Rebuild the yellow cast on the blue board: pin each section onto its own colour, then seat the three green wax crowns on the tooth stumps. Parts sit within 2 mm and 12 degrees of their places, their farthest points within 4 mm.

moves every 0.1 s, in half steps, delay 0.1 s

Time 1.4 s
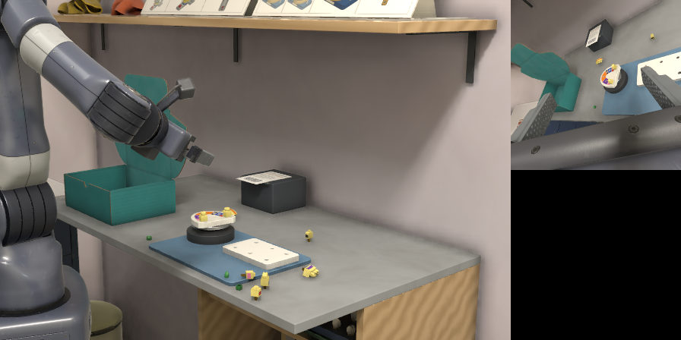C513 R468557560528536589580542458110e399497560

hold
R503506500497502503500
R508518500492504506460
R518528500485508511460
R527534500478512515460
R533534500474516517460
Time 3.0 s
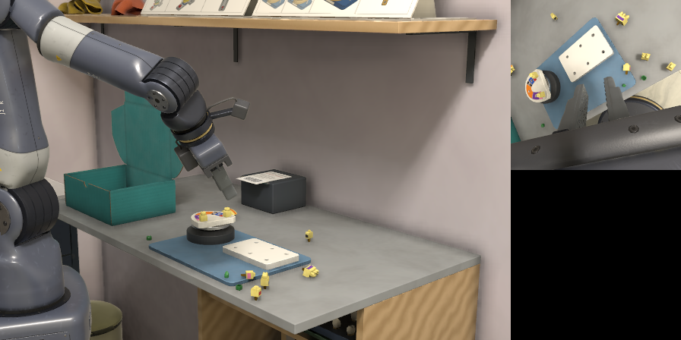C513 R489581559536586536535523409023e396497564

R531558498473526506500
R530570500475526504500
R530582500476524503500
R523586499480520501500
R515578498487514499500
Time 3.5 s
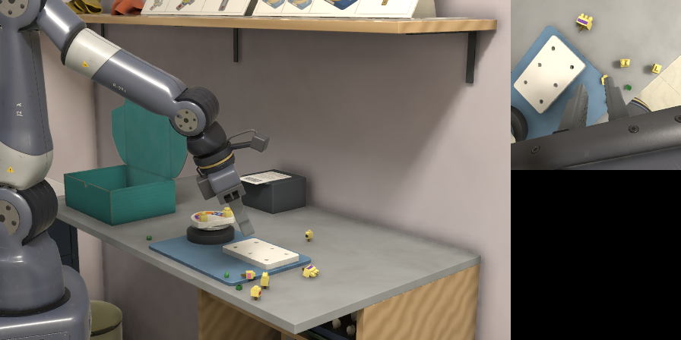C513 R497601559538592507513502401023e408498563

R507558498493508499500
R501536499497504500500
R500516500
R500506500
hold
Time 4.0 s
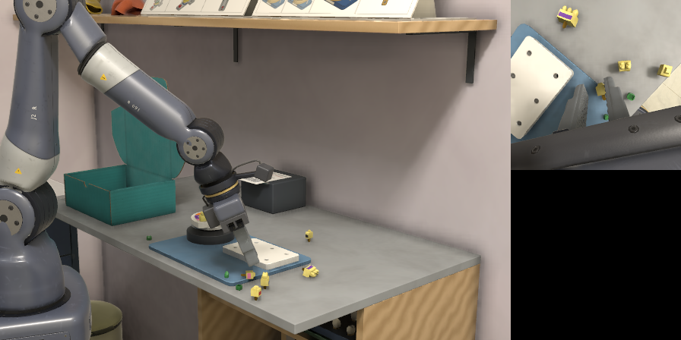C513 R499610559538592503510499400023e415499563

hold
R499500499
R498510496
R498520493499500501500
R498522493
R498520496
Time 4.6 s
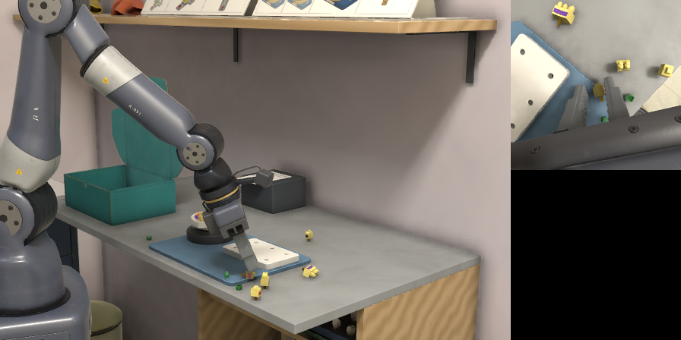C513 R499613558538593503510499400023e418500563

R499514499
R500508500
R500504500
hold
hold
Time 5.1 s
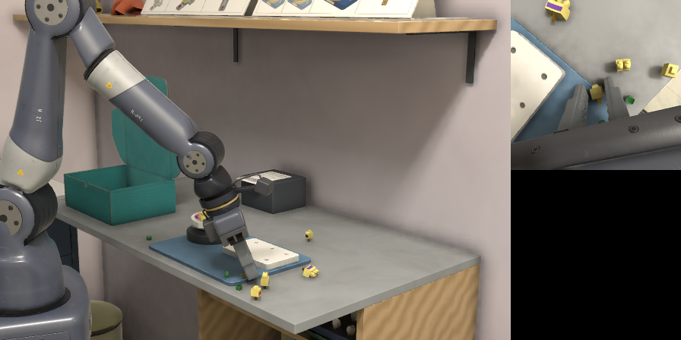C513 R498616558538593503510499400023e419500562

R500498500500500500494
hold
R500500500500500500494
R499500499
R499500499500500500495
hold
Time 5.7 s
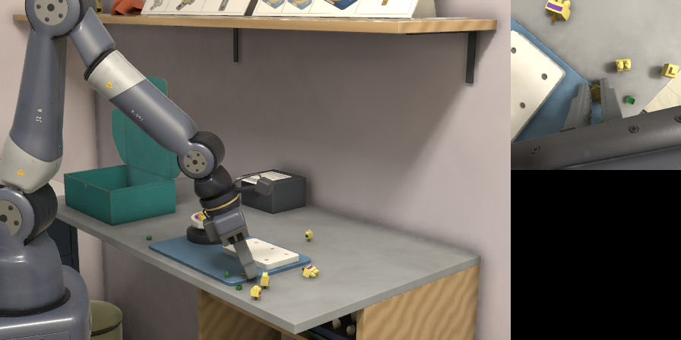C513 R498616558538593503510499400014e419500563

hold
hold
R499492501
R497482503500498503500
R490472508501494511500
R482466514500492521500
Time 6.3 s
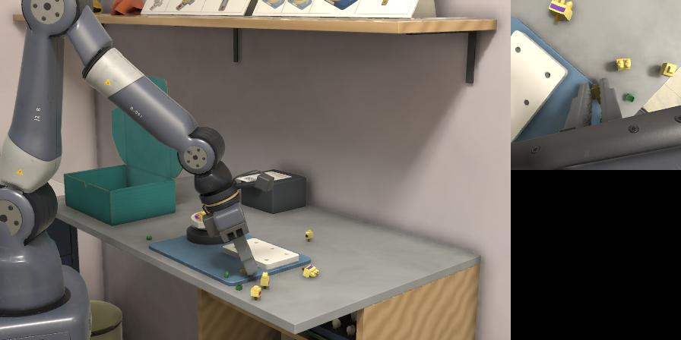C513 R497611559532595504512500401013e417500563

R478470518497490527500
R477478520499488528500
R477486520500486530500
R477490520500486530500
R478496518501490525500
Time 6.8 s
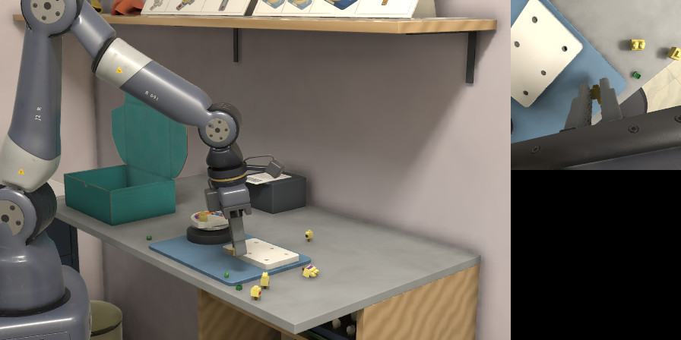C513 R492607564508600504522502403013e418500564

R482498514501486520500
R490500508501464511500
R497498503501438501500
R499500499503416494500
R499500499503402494500
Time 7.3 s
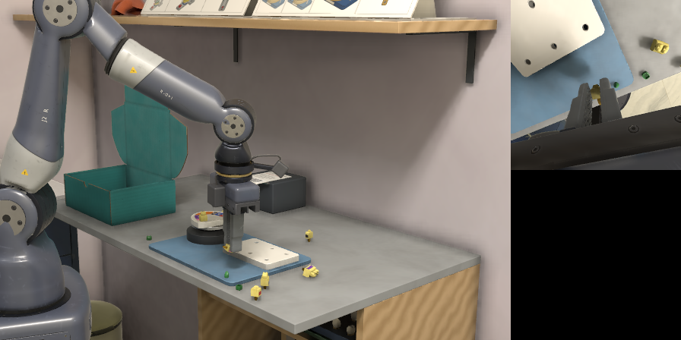C513 R489607566498600505562505422013e421501565

R499500499503396494500
R500500500503394494500
R499498499504392493500
R500498500503392494500
R499500499501394493500
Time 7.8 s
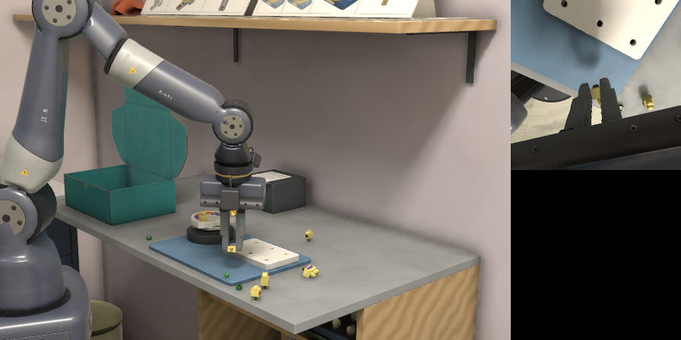C513 R489607566498600505600501509013e421501565

R500500500501394493500
R499498499503394494500
R500498500503396494500
R500500500503406494500
R497500500503424497500
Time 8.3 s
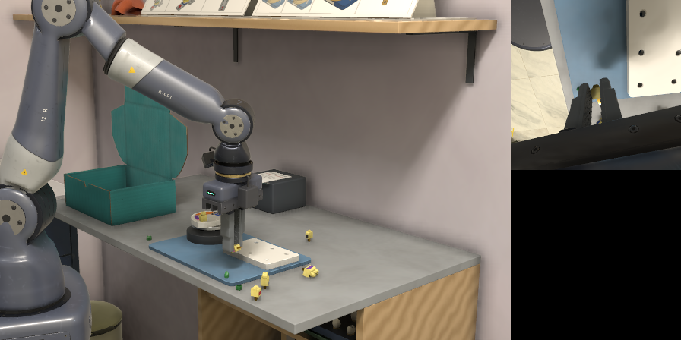C513 R489607566499600505550496587013e421501565

R489500506503452508500
R482502514501474520500
R477508520503484530500
R474512523505486534500
R474518523506488532500
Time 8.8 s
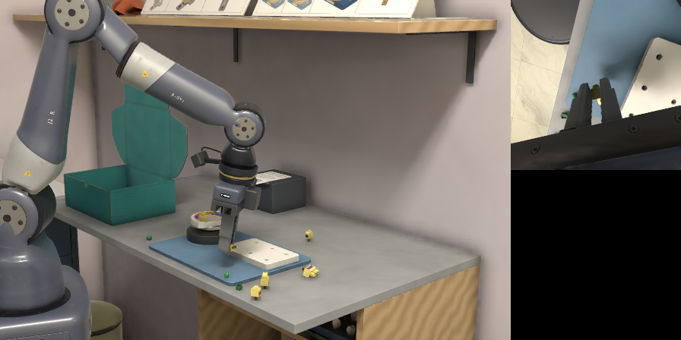C513 R485608570478597506524500597013e429503566

R475524518506490527500
R481526512504492520500
R489522506502494510500
R495514503502498504500
hold
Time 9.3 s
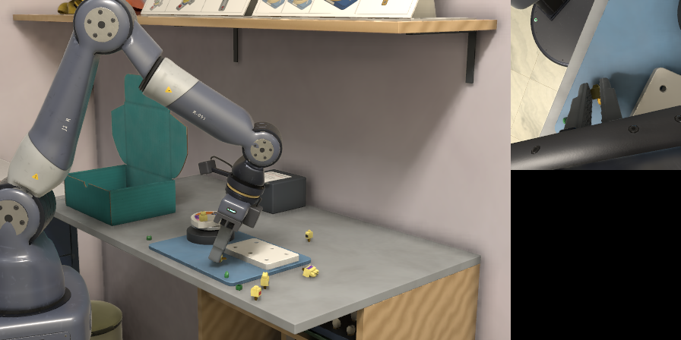C513 R481614573463593507517500598013e437507567

R500500500500500500500
hold
hold
R500500497
R501502496
R501504496
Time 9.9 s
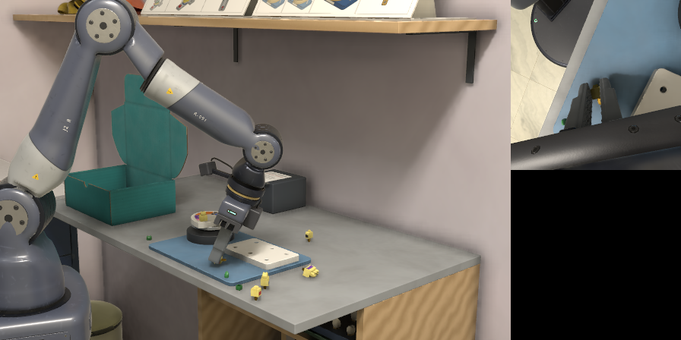C513 R481614573463592507517500598013e438508567

R500506497
R500506500
R499502501500500500510
R500500500500500500506
R499500499
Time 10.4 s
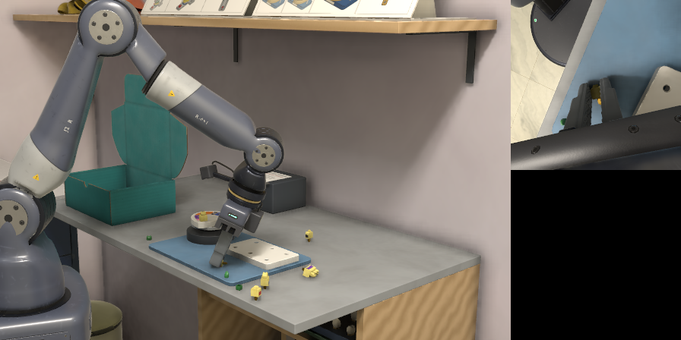C513 R481616572462592507517500598022e438508567

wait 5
R499498499
hold
hold
hold
R497488500
R497474500500500497500
